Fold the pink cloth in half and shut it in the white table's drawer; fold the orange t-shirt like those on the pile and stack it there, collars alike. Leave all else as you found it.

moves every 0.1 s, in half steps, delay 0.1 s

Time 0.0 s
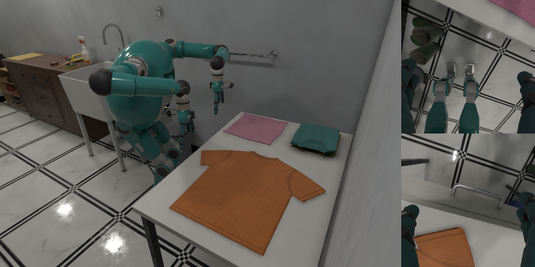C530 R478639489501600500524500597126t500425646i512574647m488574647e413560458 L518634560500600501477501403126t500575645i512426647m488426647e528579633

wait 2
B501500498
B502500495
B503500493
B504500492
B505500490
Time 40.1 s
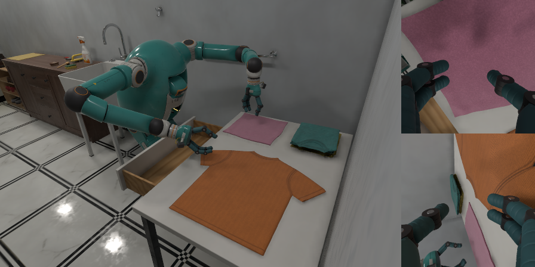C530 R506632463593534489466594505050t500466646i512533646m488533646e387574456 L561634539500600500554500416049t500534646i512467646m488467646e558579613

R542498520507508525500 L523500510500482500500
R544500526507506525500 L522500508500482500500
R551500536507506528500 L525500508500482500500
R564500551511508532500 L529500510500478500500
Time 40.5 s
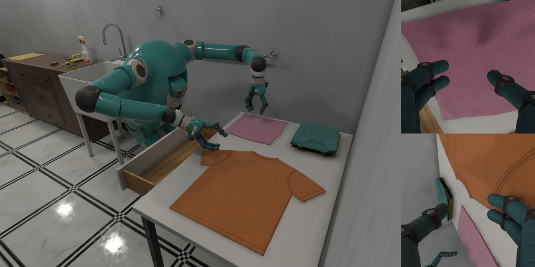C530 R515632467585551486451586511050t500466646i512533646m488533646e399573452 L566634541500600500565500424049t500534646i512467646m488467646e559579615

R571500564512510537500 L532500511499476498500
R573500569510510538500 L527500509499480498500
R570500569510510538500 L525500508500482500500
R564500567512510537500 L521500507500484500500
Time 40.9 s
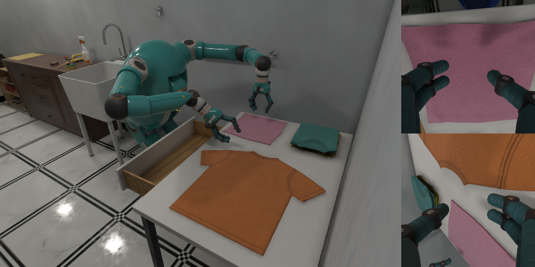C530 R530632481568572485431569522050t500466646i512533646m488533646e424581450 L572634543500600500577500436049t500534646i512467646m488467646e559578616

R557500562512512537500 L518500506500486500500
R551500557512514537500 L514500504500490500500
R548500554512514534500 L510500503500492500500
R547502552513516533500 L507500502
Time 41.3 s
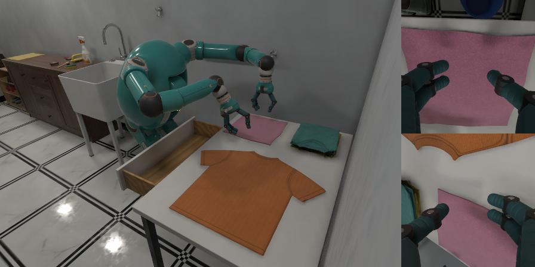C530 R541633494545589487418546534050t500466646i512533646m488533646e452584457 L576634544500600500582500443049t500534646i512467646m488467646e559578617

R544502552513516533500 L504500502500498500500
R543502550512514534500 L503500500500498500500
R540502547512514531500 L500500500
R532502541510512528500
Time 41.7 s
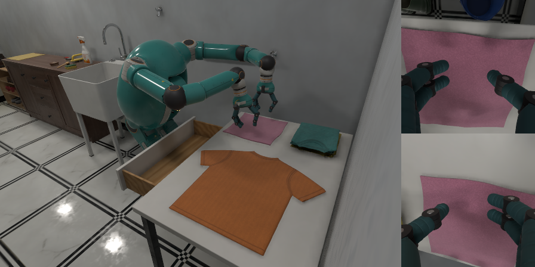C530 R550633505520598493414521546050t500466646i512533646m488533646e473583470 L577634545500600500584500445049t500534646i512467646m488467646e559578617

R526502533509510524500
R521502527507508518500
R515502519506506513500
R510502513503504508500
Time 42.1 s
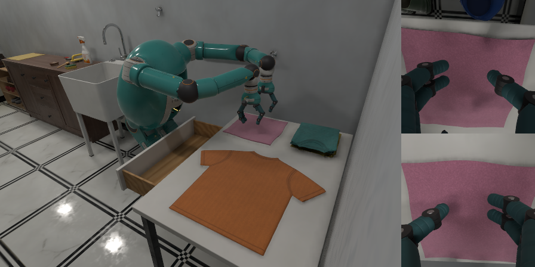C530 R555634513503600498415503553050t500466646i512533646m488533646e485582482 L577634545500600500584500445049t500534646i512467646m488467646e559578617

R505500506501502504500
R501500502
hold
hold
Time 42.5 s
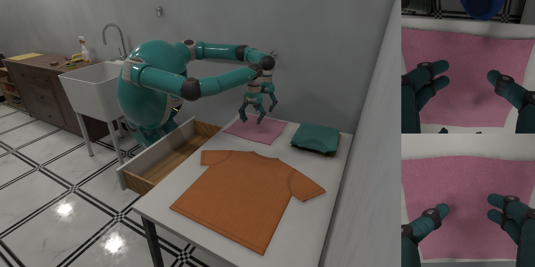C530 R556634514500600499416500554050t500466646i512533646m488533646e488582486 L577634545500600500584500445049t500534646i512467646m488467646e559578617

R500506500 L500506500
R499514498 L499514498
R499522498502502499500 L498522497
R498526497 L498526497
R498528497 L498528497
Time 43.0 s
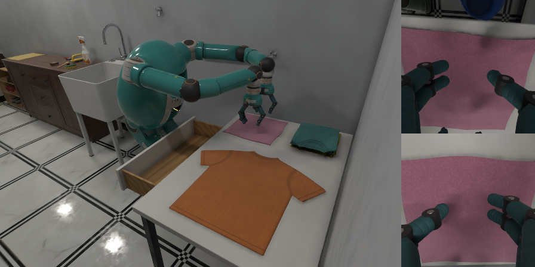C530 R556637513500600500416500555050t500466646i512533646m488533646e487584486 L577636544500600500584500445049t500534646i512467646m488467646e559580617

R496530498 L497530500
R496530498 L497530500
R499528498 L498528497
R499522498 L498522497
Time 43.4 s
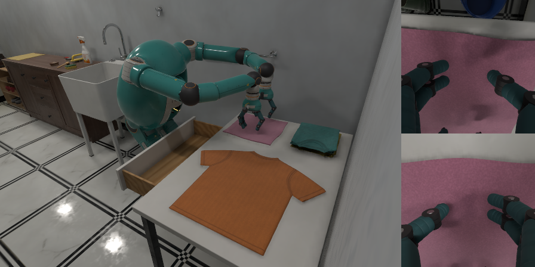C530 R555644513500600500417500555050t500466646i512533646m488533646e486588485 L576643544500600500584500445049t500534646i512467646m488467646e558583616

R499516498 L499516498
R499508498 L500508500
L500504500
hold
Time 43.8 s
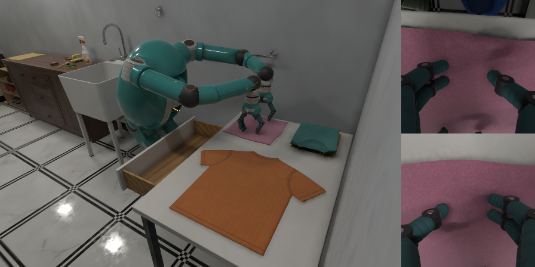C530 R555647513500600500417500555050t500466646i512533646m488533646e486589485 L576646544500600500584500445049t500534646i512467646m488467646e558585616

hold
hold
R500502500 L500502500
R500506500 L500504500
R500508500 L500506500
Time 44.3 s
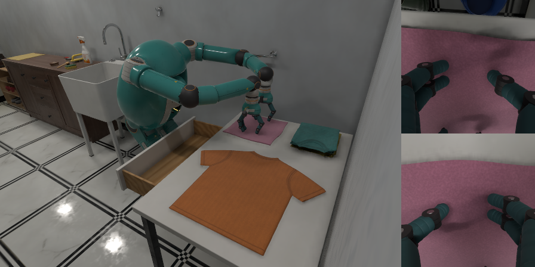C530 R555647512500600500417500555050t500466646i512533646m488533646e486589485 L576647544500600500584500445049t500534646i512467646m488467646e558585616

R500506500 L500506500
R500506500 L500506500
R500508500 L500508500
R500508500 L500508500
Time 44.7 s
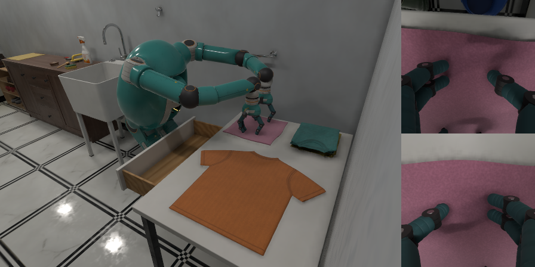C530 R555648512500600500417500555050t500466646i512533646m488533646e486590485 L576648544500600500584500445049t500534646i512467646m488467646e558585616

R500508500 L500508500
Ri500500501m500500501 L500508500
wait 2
L500508500
Rt500499500m500499500
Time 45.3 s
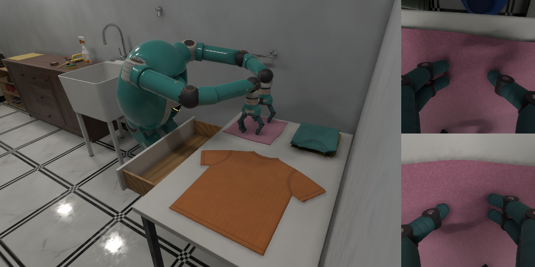C530 R555648512500600500417500555050t500466645i512533647m488533646e486590485 L576649544500600500584500445049t500534646i512468646m488468646e558586616

Ri500501500 Lm500499501
Li500499501
hold
Lm500498501
hold
Rt500504500i500496500m500496500 Lt500496500i500504500m500503500
Rt500505500i500495500m500495500 L500506500t500495500i500505500m500505500
R500506500 Lt500495500
Rt500505500i500495500m500495500 L502506499499500498500t500495500i500505500m500505500
Rt500505500i500495500m500495500 Lt500495500i500505500m500505500
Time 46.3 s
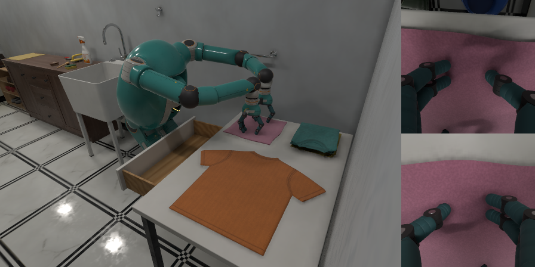C530 R555648513500600500417500555043t500469645i512529646m488530646e486590485 L575649544500600500584500445042t500530646i512471647m488470646e558586616

Rt500505500i500495500m500495500 Lt500495500i500505500m500505500
Rt500505500i500495500m500495500 Lt500495500i500505500m500505500
R499508498t500505500i500495500m500495500 L503508500t500495500i500505500m500505500
Rt500505500i500495500 Lt500495500i500505500
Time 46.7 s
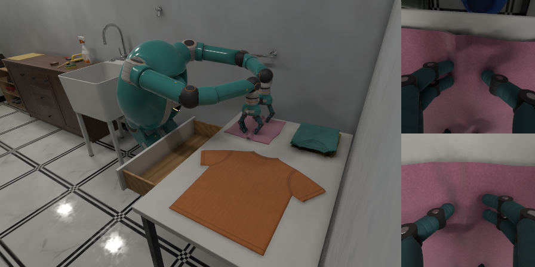C530 R555648513501600500417500555035t500474645i512525646m488526646e486590485 L575649543500600500583500445033t500525646i512474647m488474646e558586616

Rt500505500i500495500m500496500 L501508502t500495500i500505500m500504500
Rt500505500i500496500m500496500 Lt500495500i500505500m500504500
Rt500505500i500496500m500496500 Lt500495500i500505500m500504500
Rt500505500i500496500m500496500 Lt500495500i500505500m500504501
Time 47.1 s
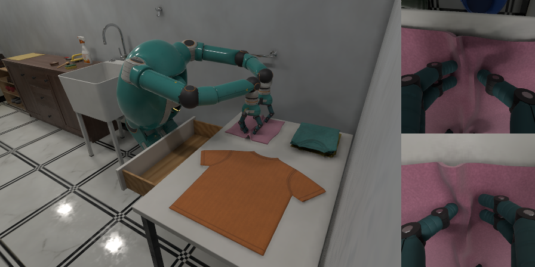C530 R555648513501600500417501555025t500479645i512521646m488522646e486590485 L575649543500600500583500445024t500520646i512479646m488478646e558586616

Rt500505500i500496500m500496500 Lt500495500i500505500m500504501
Rt500505500i500496500m500496500 Lt500495500i500505500m500504500
Rt500505500i500496500m500496500 Lt500495500i500505500m500505500
Rt500505500i500496500m500496500 Lt500494500i500505500m500505500
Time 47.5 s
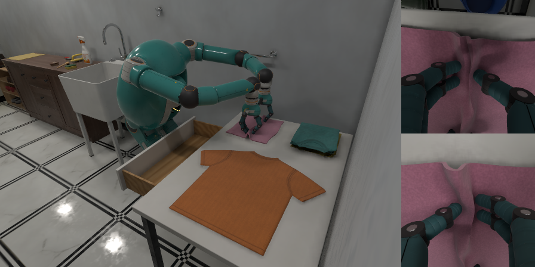C530 R555648513501600500417501555015t500484645i512516646m488517646e486590485 L575649543500600500583500445013t500514646i512484646m488483646e558586616

Rt500505500i500496500m500496500 Lt500494499i500505500
Rt500505500i500496500m500496500 Lt500493499i500505500m500505500
Rt500501500i500495500m500496500 L501508502t500499499i500505500m500505500
Rt500499500i500495500m500495500 Li500501500m500505500
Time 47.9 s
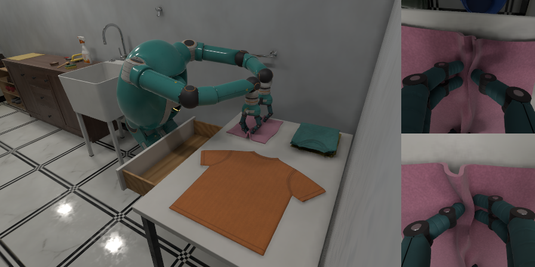C530 R555648513501600500417501555010t500488646i512514647m488515647e486590485 L575649543500600499583499445008t500512646i512487647m488486647e558586616

Ri500494500m500495500 Lm500505500
Ri500494500m500494500 Lm500505500
Ri500494500m500494500 Lm500506500
Ri500493499m500493499 L503508500t500493497i500505498m500505498
Ri500492499m500493499 Lt500480490i500515494m500514493
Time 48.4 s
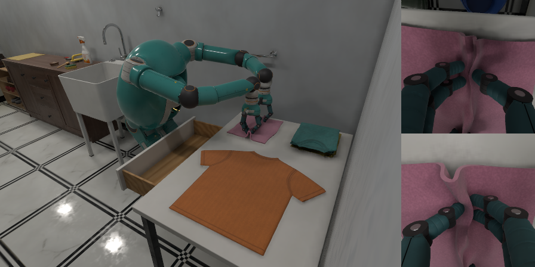C530 R555648513501600500417501555007t500486646i512509648m488511648e486590485 L575649543500600499583499445007t500513646i512488647m488491647e558586616

R502508496i500497499m500493499 Lt500469481i500524488m500522487
Rm500493499 Lt500467479i500525487m500524487
Rm500493499 Li500523488
Ri500497499m500497499
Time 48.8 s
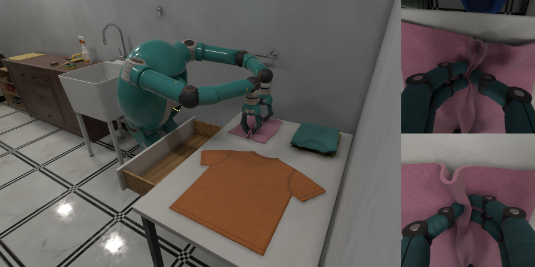C530 R555648513501600500417500555005t500486646i512508648m488507648e486590485 L576649543500600499583499445000t500510645i512491645m488493645e558586616

Rt500514494i500487494m500488494
Rt500526486i500478488m500479488 L501508502
Rt500534478i500472483m500472483
Rt500533479i500474485m500473484
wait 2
R499508498
L501510502
hold
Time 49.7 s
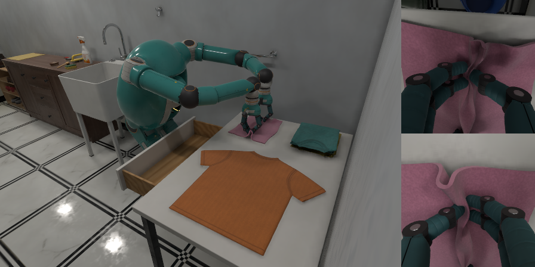C530 R555648513501600500417501555001t500487645i512505646m488506647e486590485 L576649543500600499583499445000t500510645i512491645m488493645e558586616

L500508503
hold
R499510498
hold
R499508498
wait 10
R499504498 L501504502
R499500498 L501498502
R499490498 L500490503
R499480498 L500480503
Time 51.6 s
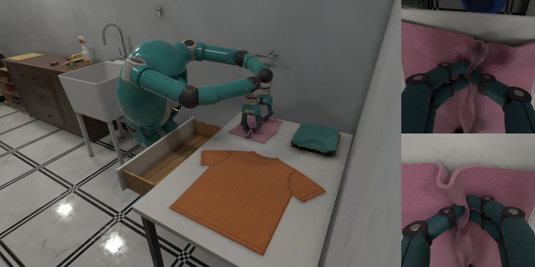C530 R555647513500600500417500555001t500487645i512505646m488506647e486589485 L575648543500600500583500445000t500510645i512491645m488493645e558586616

R497470500 L500470503
R497464500 L498464504
R497462500 L498462504
R497462500 L500462503
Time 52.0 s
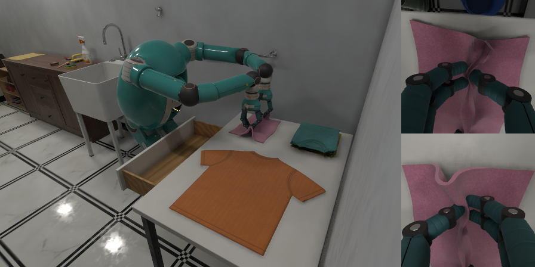C530 R554641513501600500417501555001t500487645i512505646m488506647e486587484 L575642544500600499583500445000t500510645i512491645m488493645e559583617

R497462500 L498462501503500500500
R497462500 L497462502
R497462500 L497462502
R497462502 L500460503
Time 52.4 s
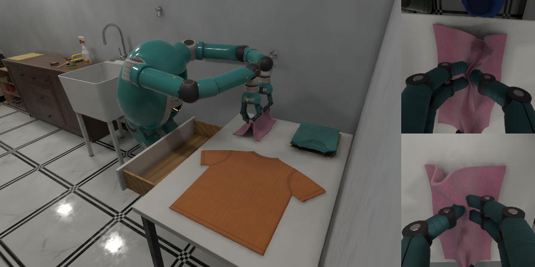C530 R554632513501600500417500555001t500487645i512505646m488506647e486583483 L574633544500600501583500445000t500510645i512491645m488493645e559579617

R498462501 L500462503
R497464500500500503500 L498462501
R497462500 L498462501
R498462501 L498464504
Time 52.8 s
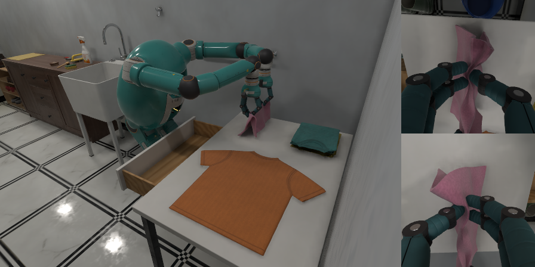C530 R553624513500600500417500555001t500487645i512505646m488506647e487579484 L574625544500600501583500445000t500510645i512491645m488493645e559575617

R498468501 L500468503
R497474500 L498474501
R497482500 L498482501
R499488498 L500488500
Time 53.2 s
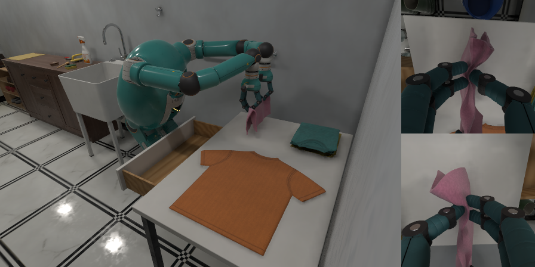C530 R553617514500600500416500555001t500487645i512505646m488506647e487575484 L573618545500600501583500445000t500510645i512491645m488493645e559571617

hold
hold
hold
hold
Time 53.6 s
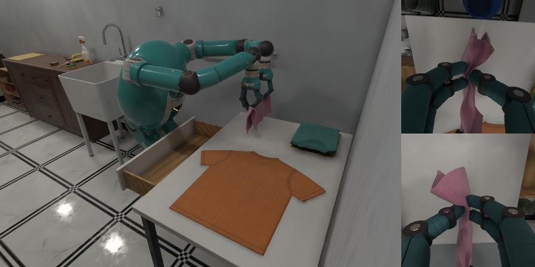C530 R553616514500600500416500555001t500487645i512505646m488506647e487574484 L574617545500600500583500445000t500510645i512491645m488493645e559570617

hold
hold
hold
hold
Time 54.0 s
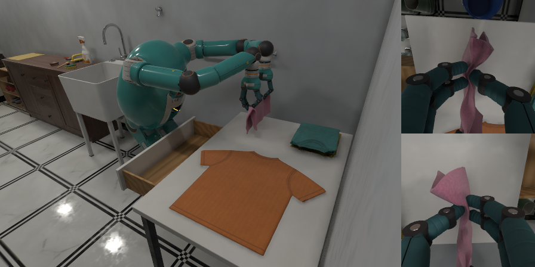C530 R553616514499600500416500555001t500487645i512505646m488506647e487574484 L574617545500600500583500445000t500510645i512491645m488493645e559570617

hold
hold
hold
hold
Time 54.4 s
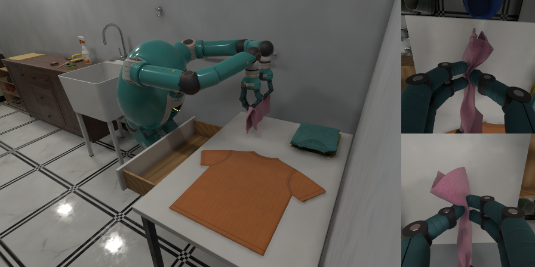C530 R553616514499600500416500555001t500487645i512505646m488506647e487574484 L574617545500600500583500445000t500510645i512491645m488493645e559570617

hold
hold
hold
hold
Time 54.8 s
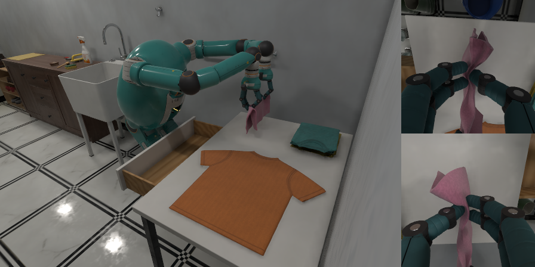C530 R553616514499600500416500555001t500487645i512505646m488506647e487574484 L574617545500600501583500445000t500510645i512491645m488493645e559570617

R496502498 L497502500
R492502496 L493502498
R488500492e486492483 L488500494
R483500488e483490478 L483500491
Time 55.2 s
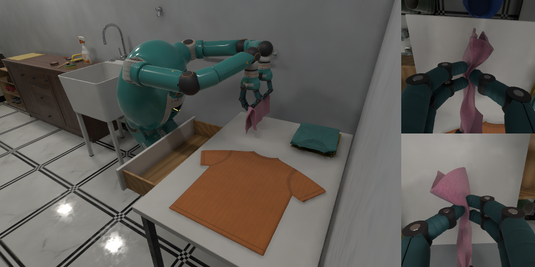C530 R552616513500600500416500555001t500487645i512505646m488506647e487575483 L573617544500600501583500445000t500510645i512491645m488493645e559570616

R476500486e479486473 L476502486
R469502484e473490470 L469502484
R463502479 L465502482
R458502477 L460502478
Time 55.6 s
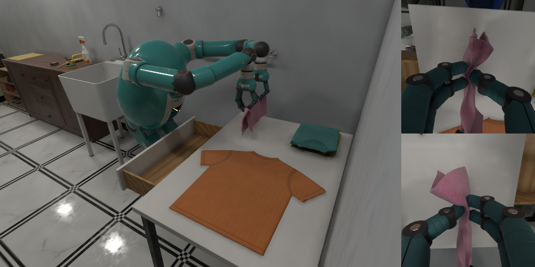C530 R545616510500600500416500555001t500487645i512505646m488506647e481572476 L566617541500600500583500445000t500510645i512491645m488493645e559570613

R452502475 L452504475
R446502471 L446502474
R442500469 L442500472
R441502471 L439500472
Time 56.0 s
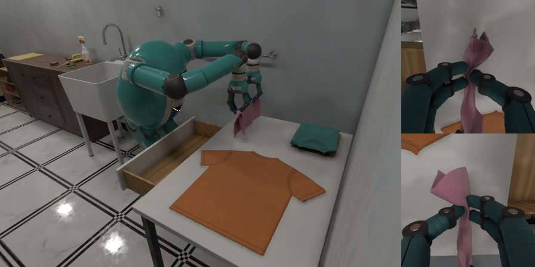C530 R536616505500600500416500555001t500487645i512505646m488506647e475573470 L557617536500600501583500445000t500510645i512491645m488493645e558571610

R441502471500502500500 L439502472498500501500
R439500472 L439502472
R439500472 L439502472
R439502472 L438502473
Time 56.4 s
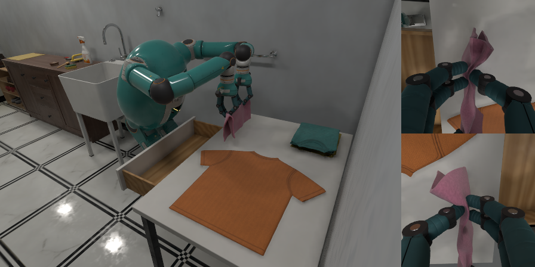C530 R523616499500600500417500556001t500487645i512504646m488506647e463574462 L544617529500600500583500445000t500510645i512491645m488493645e555571603

R438502473e438490470 L438502473
R438502473 L436502474
R435502473 L432504475
R430504474 L428506473
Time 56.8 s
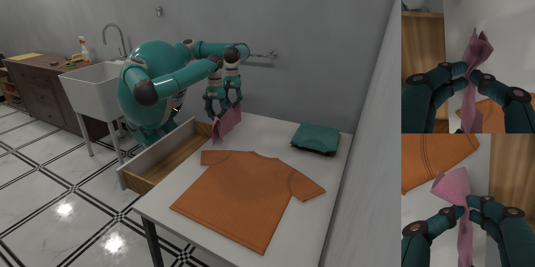C530 R510617493500600500417500556001t500487645i512504646m488506647e450572455 L531618524500600500583500445000t500510645i512491645m488493645e552571595

R428508473 L426508472
R426510472 L425510473
R429512475 L427512476
R433514477 L430516479
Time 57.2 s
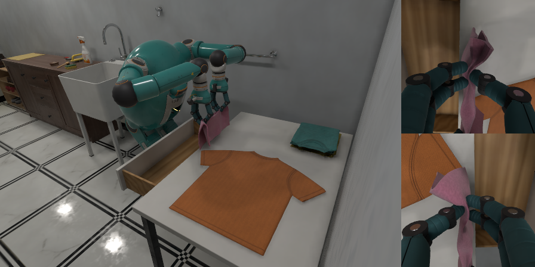C530 R495619487500600500417500556001t500487645i512504646m488506647e433570451 L516619517500600500583500445000t500510645i512491645m488493645e546572586

R438516480501500502500 L437518481
R446516484 L445518482
R458518490 L457520488
R468522492 L467524493
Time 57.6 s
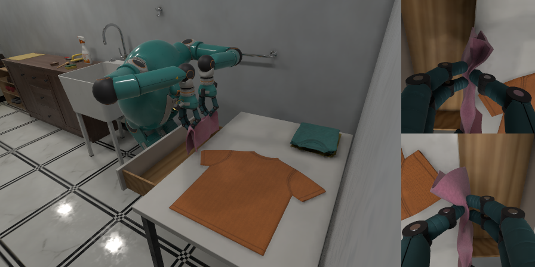C530 R482622483500600500417500556001t500487645i512504646m488506647e417566450 L503623513500600500583500445000t500510645i512491645m488493645e540573578

R476532496 L472534497500500503500
R480542498 L478542497
R483552498502500499500 L480552498
R484558500 L484558500
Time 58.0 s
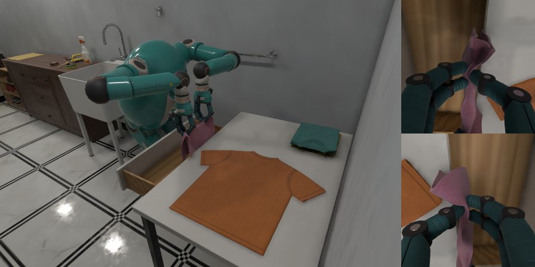C530 R477631482500600500417500556001t500487645i512504646m488506647e410565451 L498632512499600500583501445000t500510645i512491645m488493645e537579575

R487558500 L487558500
R492556499 L490556500
R494550499 L494552499
R496544501 L496546498
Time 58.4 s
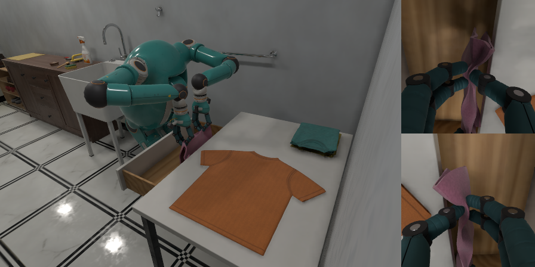C530 R475642482500600501417500555001t500487645i512504646m488506647e409569451 L496643512499600500583501445000t500510645i512491645m488493645e536584575

R497536500 L497536500
R498530501 L498530501
R500520500 L498520501
R500514500 L500514500
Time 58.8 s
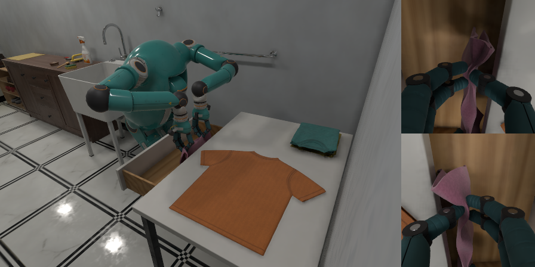C530 R474650482500600500417500556001t500487645i512504646m488506647e410573450 L495650512499600500583501445000t500510645i512491645m488493645e535588575

hold
L500502500
R500500500
hold
